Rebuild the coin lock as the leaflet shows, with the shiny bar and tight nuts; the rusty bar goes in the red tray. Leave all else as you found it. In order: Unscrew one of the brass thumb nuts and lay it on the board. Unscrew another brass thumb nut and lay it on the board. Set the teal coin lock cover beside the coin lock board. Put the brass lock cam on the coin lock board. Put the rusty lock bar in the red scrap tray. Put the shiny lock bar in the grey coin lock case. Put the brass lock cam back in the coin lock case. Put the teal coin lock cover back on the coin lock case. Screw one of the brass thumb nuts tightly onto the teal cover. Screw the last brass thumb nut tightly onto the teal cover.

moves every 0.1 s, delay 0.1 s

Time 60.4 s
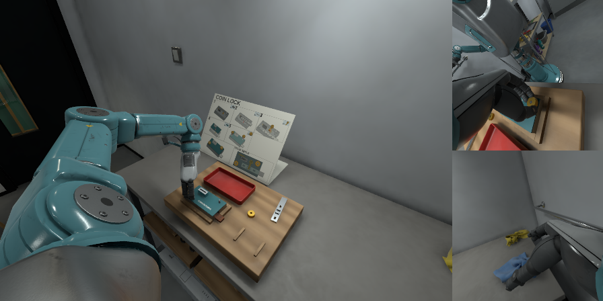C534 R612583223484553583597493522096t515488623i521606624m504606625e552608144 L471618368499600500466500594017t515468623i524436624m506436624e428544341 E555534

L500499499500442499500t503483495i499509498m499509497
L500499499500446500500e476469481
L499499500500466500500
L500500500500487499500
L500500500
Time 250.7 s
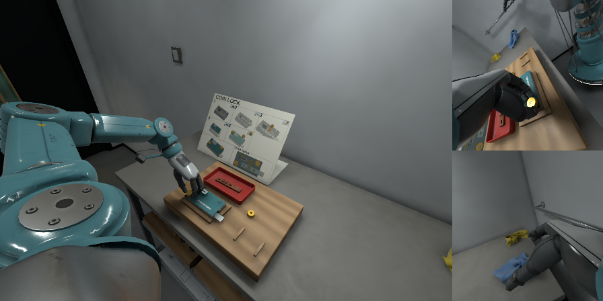C534 R612583223484553583597494522096t515488623i521606624m504606625e552608145 L470618368500600500412500548022t515471624i524434625m506434625e414541331 E555534

L500500500500516500500t501486496i499507498m500508497
L500500501500529500500t501490497i499505499m500506498
L501500501500544500500t500489497i500506499m499507498
L501500500500554500500m499507497
L501500500500557501500t500487496i499507498m499508497
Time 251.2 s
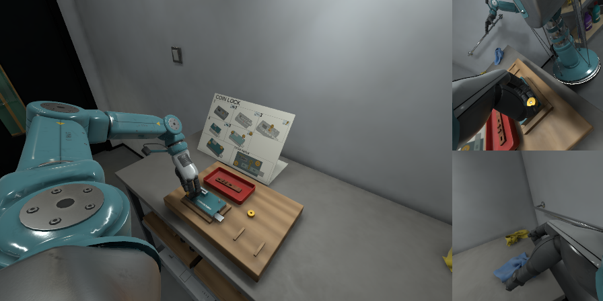C534 R612583223485553583597494522096t515488623i521606624m504606625e552608145 L470618368501600500447500585018t516469624i524436625m506436625e425543339 E555534

L501500500500557501500t500484495i499508498
L501500500500558501500t500482494i498509497m500510496e528502514
L501500500500558500500
L501500500500558500500m500509497
L501500499500545501500t500483495i499508498
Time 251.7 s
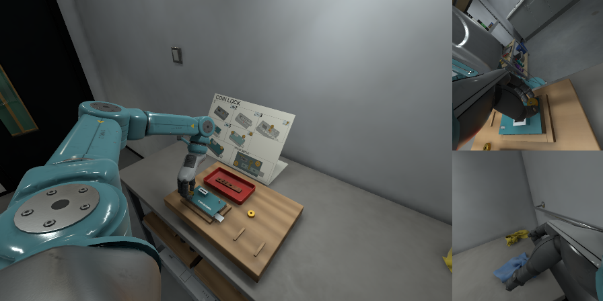C534 R612583224485553583597493522096t515488623i521606624m504606625e551608145 L471618368501600500546500589017t516469624i523437625m506437625e438546346 E555534

L501500499500523501500
Lt500485495i499507498m500507497
Lt499487496i499506498
Lt499491497i499504498m501505498
Lt499492498i499503499m501504499
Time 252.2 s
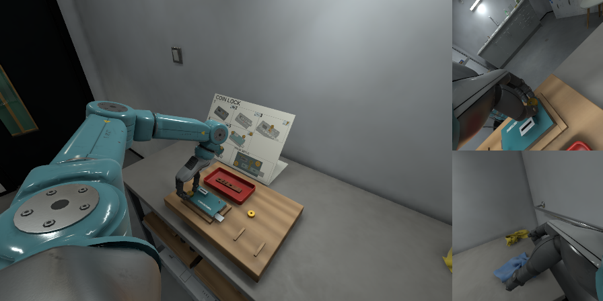C534 R612583224485553583597494522096t515488623i521606624m504606625e551608145 L471618368500600500571501571018t516469624i524437625m506437625e439546346 E555534

Lt498493498m500503499
Lt499496499i500502500m500502499
L500500500501499500500t500499500i500501500m499500500
L500499500501494500500t500501500i500499500
L500499500500485500500t500501500i500498500m500499500
L500500500500471499500t500502500i500498500m500498500
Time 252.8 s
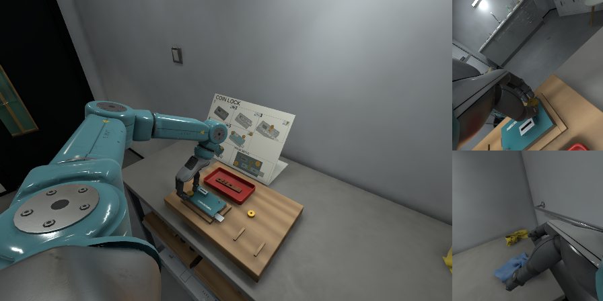C534 R612583224484553583597494522096t515488623i521606624m504606625e551608145 L471618368500600500563500577021t516472624i524435625m506436626e438546346 E555534

L500500501500455499500i500498500
L499499501500446500500i500499500m500498500
L498500500500443500500
L499500500500443500500t500501500
L499500500500443499500i500499500
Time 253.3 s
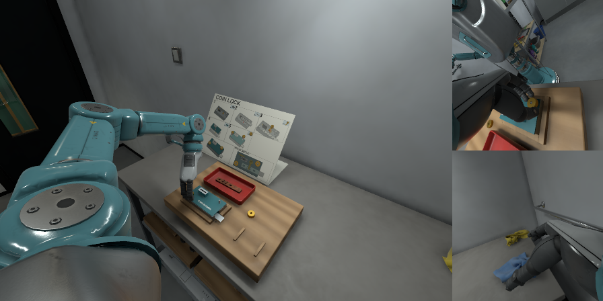C534 R612583224484553583597494522096t515488623i521606624m504606625e551608145 L471618368499600500475500597025t516473624i524434625m506433626e429545342 E555534

Re501500500 L499500500500443499500e463493476
L499500499500442499500
L500500499500455499500
L499500499500477499500
hold
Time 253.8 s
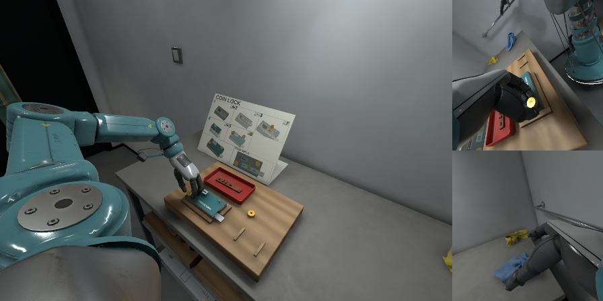C534 R612583224485553583597493522096t515488623i521606624m504606625e552608145 L470618368500600500412500547026t515473624i524433625m506433626e414541331 E555534

hold
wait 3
Lt500499500i500502500m500501500
L500500500500501500500t500494499m500503499
Lt500498500m500503500
L500500500500503500500t500497499i500502499m500502499
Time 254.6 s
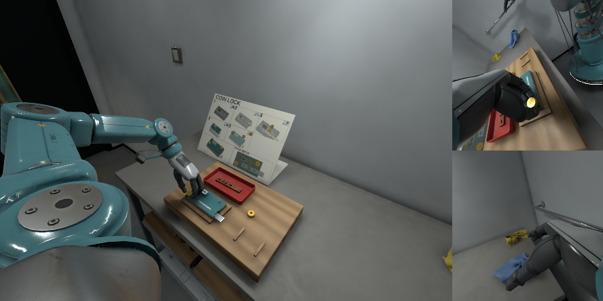C534 R612583223485553583597494522096t515488623i521606624m504606625e552608145 L470618368500600500412500548021t515471624i524434625m506435625e414541331 E555534

L500500500500511500500t500491498i499505499m500505498
L500501500500521501500t501490497
L501501500500537501500t501489497i499505499m500506498
L501500500500550500500t500489497i499506498
L501500500500556500500t500487496i499507498m500507498
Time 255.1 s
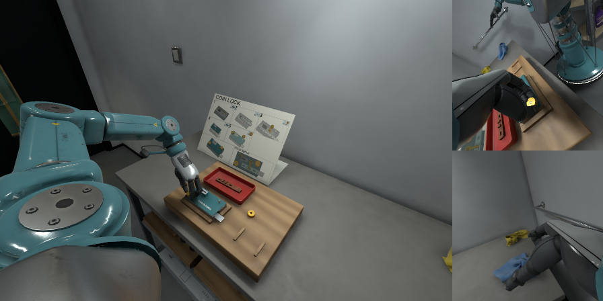C534 R612583223485553583597493522096t515488623i521606624m504606625e552608145 L470618368500600500438500579017t516469624i524436625m506436625e423543338 E555534

L501500500500558501500t500485495i499507498m500507497
L501500500500558501500t500483494i499508498m500508497
L501501500500558501500
L501500499500558500500t500482494i499509497m500509496e517498508
L501500499500554500500
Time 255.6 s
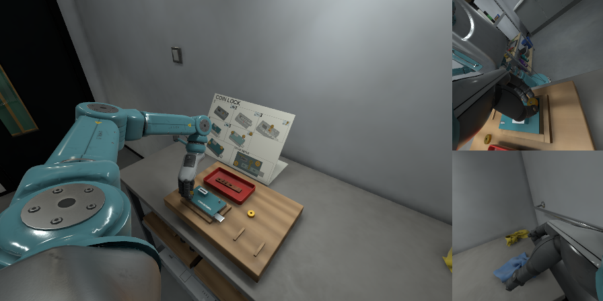C534 R612583223485553583597494522096t515488623i521606624m504606625e552608145 L471618368500600500537500593016t516468623i524437625m506437625e437546346 E555534

L500500500500534501500
L500500500500513501500
Lt500485495i498507498m500507497
hold
hold
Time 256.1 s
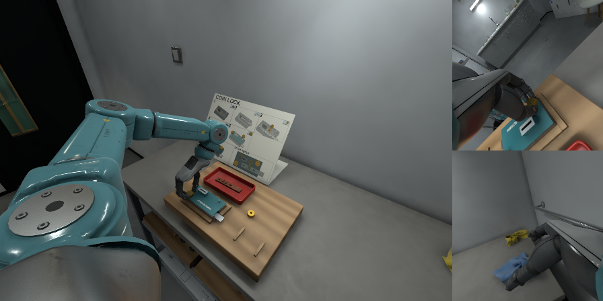C534 R612583223485553583597493522096t515488623i521606624m504606625e552608145 L471618368500600500571500570017t516468624i524437625m506437625e439545346 E555534

Lt500492498i500504499m500504499
L500500500500497500500t501500500i501500500m500501500
L500500500500489500500t500501500i500499500m500499500
L500499500500478500500t500501500i500498500m500499500
L499499500500463500500t500501500m500499500
L499500500500450500500
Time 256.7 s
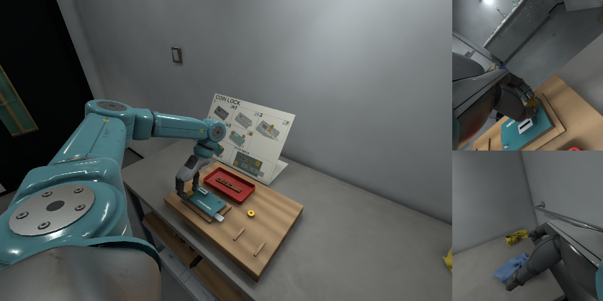C534 R612583223484553583597494522096t515488623i521606624m504606625e552608145 L471618368500600500553500585021t516471624i524435625m506435625e437545346 E555534

L499500500500444500500
L499500500500443500500
L499500500500442499500
L499500500501442499500
L499500499500443500500
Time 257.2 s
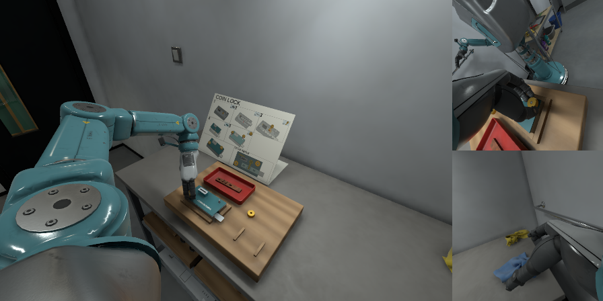C534 R612583223484553583597494522096t515488623i521606624m504606625e552608145 L471618368500600500456500590022t516471624i524434625m506434625e423543338 E555534

L499500499500447499500e464491472
L499500499500466499500
L500500500500486499500m500500499
hold
L500501500
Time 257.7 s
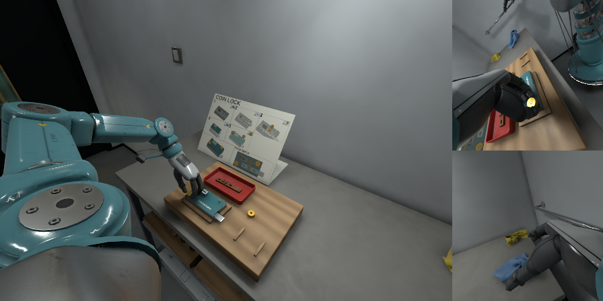C534 R612583223485553583597493522096t515488623i521606624m504606625e552608145 L470618368500600500412500547022t516471624i524434625m506434625e414541331 E555534

hold
hold
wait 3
L499501500500501500500t499501500m500500501
Lt500494499i499503500m500502500
L500500500500501500500t501486496i499507498m500506498
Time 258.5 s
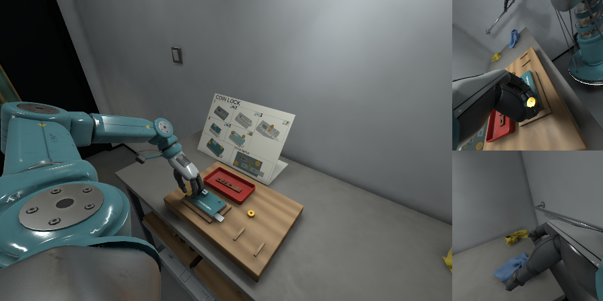C534 R612583223484553583597494522096t515488623i521606624m504606625e552608145 L470618368500600500412500548022t515471624i524434625m506434625e414541331 E555534

L500500500500503500500t502481494i498509497m500509496
L500500500500511500500
L501500500500521500500t501483495i498509498m500509497
L501500500500537500500t500489497i499506499m500506498
L501500500500550500500
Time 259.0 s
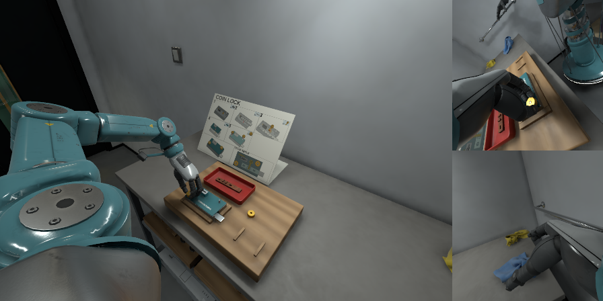C534 R612583223485553583597493522096t515488623i521606624m504606625e552608145 L470618368500600500425500566017t516468623i523436625m506435624e420542336 E555534

L501500500500556500500t500487496
L501500500500558500500t500484495i499507498m500507498
L501500500500558501500t500482494i499508497m499508497
L501500499500558501500e525502512
L501500499500558501500
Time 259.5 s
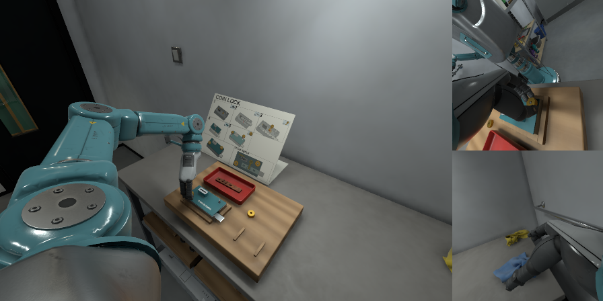C534 R612583223485553583597494522096t515488623i521606624m504606625e552607144 L470618368500600500516500599017t516468624i523437625m506436625e435546345 E555534

L501500499500554500500i499507498
L501500499500535500500
hold
L500500499500503500500
hold
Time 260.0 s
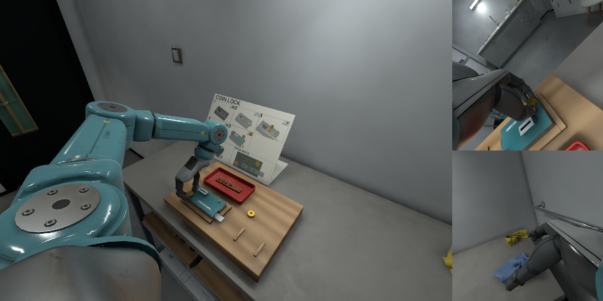C534 R612583224484553583597494522096t515488623i521606624m504606625e551608145 L471619368500600500571500571017t516468624i524437625m505436624e438546346 E555534

hold
L500500498500499500500t499491497i499504499m500504499
L500499498500497500500t499500500i500501500m500501500
L500499499500489500500t500501500i500499500m500499500
L500499499500478500500t500501500i500498500m500498500
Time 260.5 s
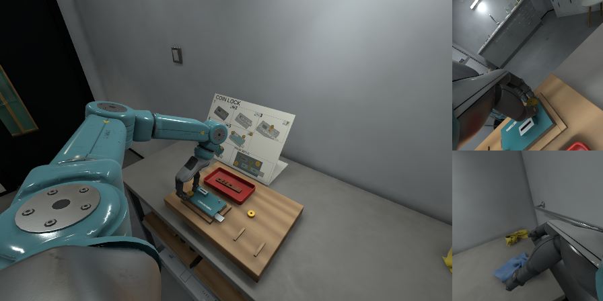C534 R612583224485553583597494522096t515488623i521606624m504606625e551608145 L471618368500600500566500575020t516471624i524436625m505435625e438546346 E555534

L500499499500462500500
L499500500500450500500
L498500501500444500500m500501500
L498500500500442500500i500501500m500501500
L499500500500442500500
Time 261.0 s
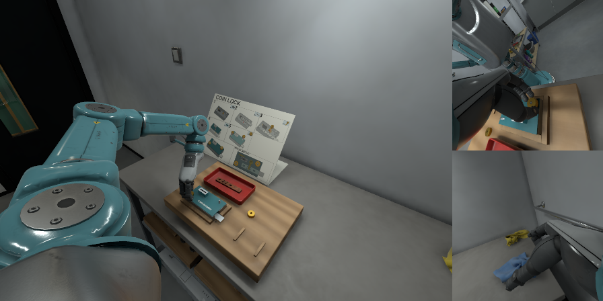C534 R612583224484553583597494522096t515488623i521606624m504606625e551608145 L471618368500600500486500599022t516471624i524435625m505435625e431545343 E555534

L499500500500442500500
Re500501500 L499500500501442499500e461493473
L499500499500446499500
L500500499500465499500
Lm500501499
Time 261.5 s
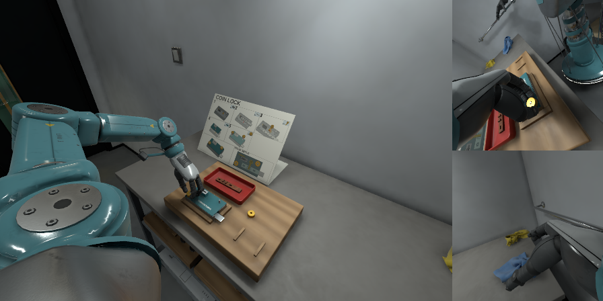C534 R612583224484553584597493522096t515488623i521606624m504606625e552608145 L470618368500600500413500549021t516471624i524435625m505434625e414541331 E555534

hold
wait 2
Lt499501500i500499500m501499500
Lt500493499i499503500m501502500
L500500500500501500500t501487497i499506499m500505499
L500500500500503500500t501489497i499505499m500504499
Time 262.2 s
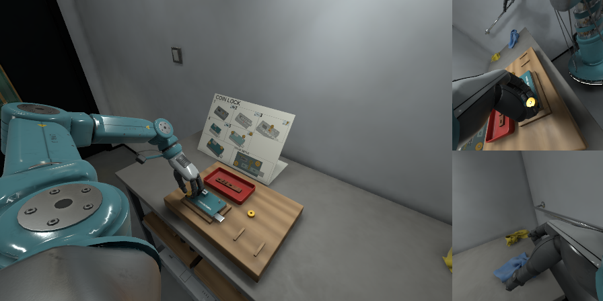C534 R612583224485553583597494522096t515488623i521606624m504606625e552608145 L470618368500600500412500548018t515468624i523436625m506435625e414541331 E555534

L500500500500511500500t501489497i499506498m500505498
L500500500500521500500
L501501500500537500500t501488496i499508498m500507498
L501501500500550500500t501487496
L501500500500556500500t501485496m500507498
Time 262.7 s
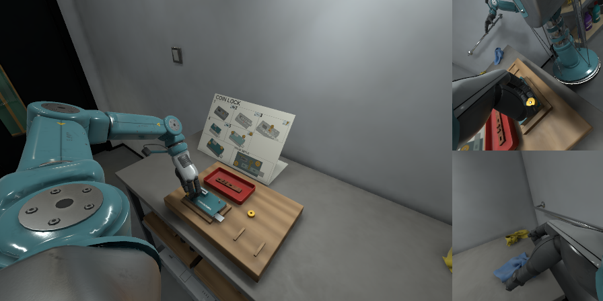C534 R612583223485553583597493522096t515488623i521606624m504606625e552608145 L470618368501600500447500585017t516468624i523437625m506436624e423543338 E555534

L501500500500558501500t500483494i499508497m500507497
L501500500500558501500t501481493i499509497m500508497
L501500499500558501500t500482494i499508497m500507497
L501500499500558501500e518500508
L501500499500554501500
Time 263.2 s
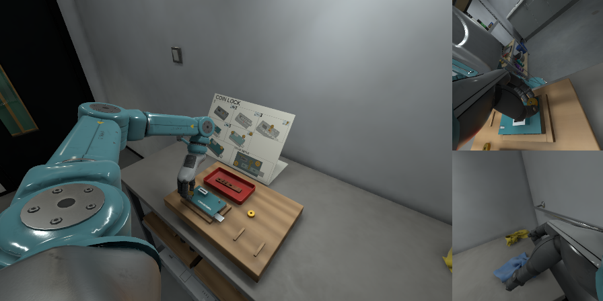C534 R612583223485553583597494522096t515488623i521606624m504606625e552608145 L471618368500600500546500589017t516468624i524437625m506436624e437546345 E555534

L500500499500534500500
L500500499500513500500
hold
hold
Lt500486496i499506499m500505498
L500500499500497500500t500495499i500502500m500502500
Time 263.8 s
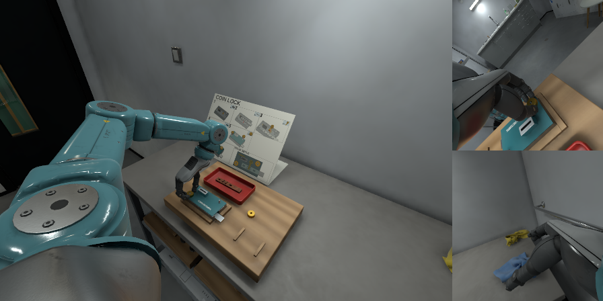C534 R612583223484553583597494522096t515488623i521606624m504606625e551608145 L471618368500600500571500571017t516468624i524437625m506436624e438546346 E555534

L500499499500489500500t500501500i500499500m500499500
L499499500500478500500t500501500m500499500
L499500500500463500500t500501500i500498500m500498500
L499500500500450500500
L499500500500444500500i500499500
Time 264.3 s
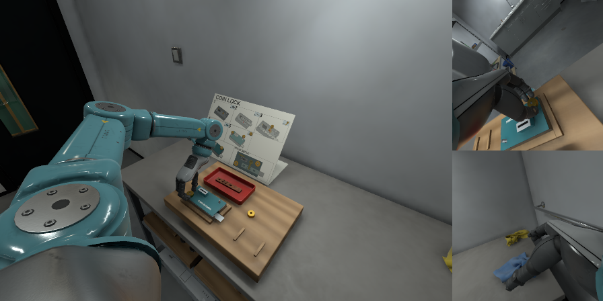C534 R612583224484553583597494522096t515488623i521606624m504606625e551608145 L471618368500600500537500593022t515471624i524435625m506434625e436546345 E555534

L499500500500442500500t501500499m500500499
L499500500500442500500
L499499500501442500500i500501500m500501500
L499500499501442499500e460492473
Re500501501 L499500499500446499500
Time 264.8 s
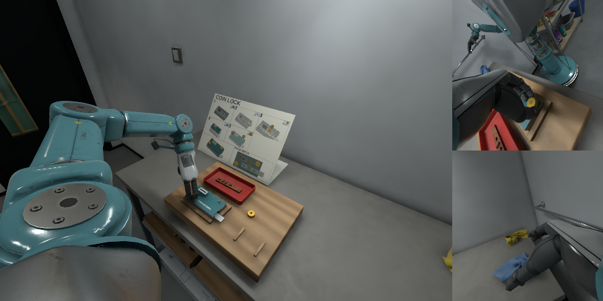C534 R612583223484553583597494522096t515488623i521606624m504606625e552608145 L470618368499600500438499579022t516471623i524435625m506434624e420542336 E555534

L499500500500466499500e476496480
L499500500500487499500
L500501500
Lm500501499
Li499500499
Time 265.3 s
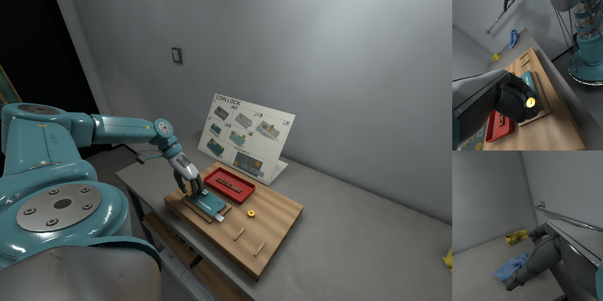C534 R612583223484553583597494522096t515488623i521606624m504606625e551608145 L470618368500600500412500547022t516471623i524435625m507434625e414541331 E555534

Lt499498501i500499500m500499500
Lt499496500i499503500m500502500
L500500500500501500500t500488497i499507499m500506499
hold
L500500501500506500500t501488496i499508498m499508498
L500500501500515500500
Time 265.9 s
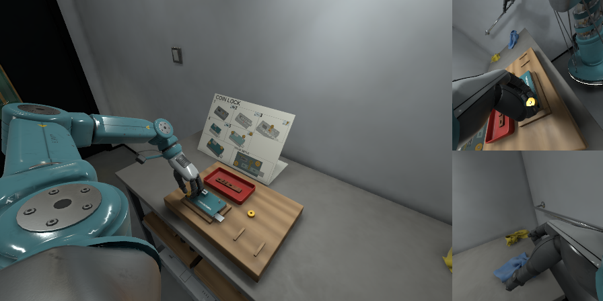C534 R612583224484553583597494522096t515488623i521606624m504606625e551608145 L470618368500600500413500549018t516468623i524436625m507435625e414541331 E555534

L501500501500529500500t500488497i499508498
L501500501501544500500t500487496i499508498m500508497
L501500501500554500500t500485495i499509497
L501500500500558501500t500483494m500509496
L501501500500558501500t500484495
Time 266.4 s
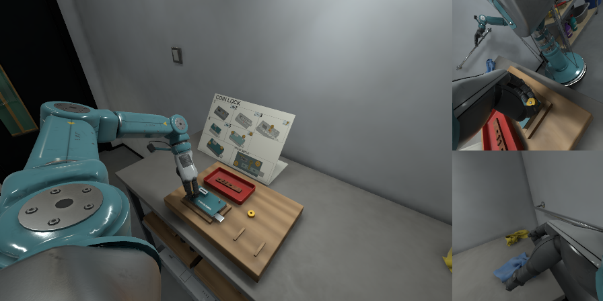C534 R612583223485553583597494522096t515488623i521606624m504606625e551608145 L470618368501600500465500594017t517468624i524438625m506436625e429544342 E555534

L501500500500558501500t499484495m500508497
L502500499500558501500
L502500499500558500500
L501500499500546500500e507498503
L501500499500524500500
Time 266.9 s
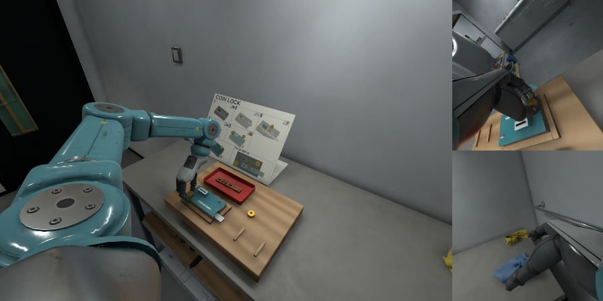C534 R612583223485553583597494522096t515488623i521606624m504606625e551608145 L471619368501600500562500579016t517469624i524438625m506436625e438546346 E555534

hold
hold
L501500499500499500500t499488497i499505499m500506498
L501499499500497500500t500496499i500502500m500502500
L500499499500489500500t500501500i500499500m500499500
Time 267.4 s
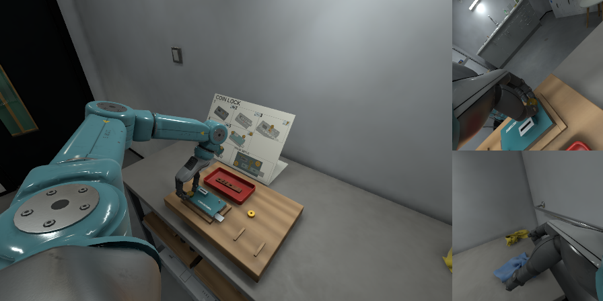C534 R612583224485553583597494522096t515488623i521606624m504606625e551608145 L471619368500600500570500571017t517469624i524438625m506436625e438546346 E555534

L500499499500478500500t500501500m500499500
L500500500500463500500t500501500i500498500m500498500
L500500500500450500500t500501500i500499500
L499500500500444500500m500499500
L498500500500443500500
